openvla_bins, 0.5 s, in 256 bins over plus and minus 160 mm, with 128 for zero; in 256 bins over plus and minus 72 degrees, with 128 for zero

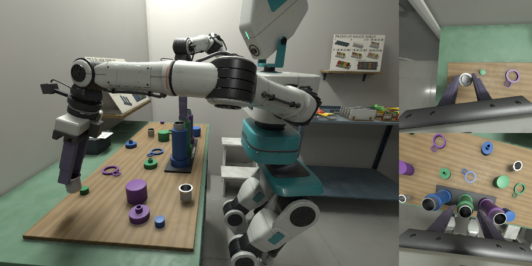R -68 -79 813, -2 94 33, 1 -33 94, 73. L -329 103 495, -37 89 28, -8 -33 94, 40. Base. Camera 394, 2 -94 -33

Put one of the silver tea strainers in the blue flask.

82 97 171 128 127 128 123 203 48 178 128 131 129 62 128 128 128
